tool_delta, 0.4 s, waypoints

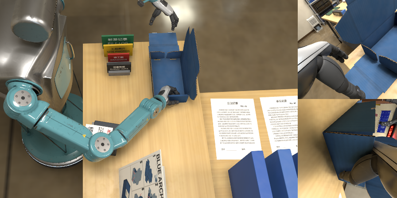R 217 1429 645, 73 69 1, 1 -3 100, 3, tips 14 36 124, 20 54 125, 5 55 125. L 147 1327 977, -6 97 -24, -98 -1 19, 89, tips 15 5 125, 21 -99 125, 4 -99 125. Base. Camera 1453, 6 91 41, 100 -6 0

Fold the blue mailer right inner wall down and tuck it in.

R508500508500499500497t505536482i500478490m500488494 L436515548504525445501t500501500i500500501m500500500 B500500500
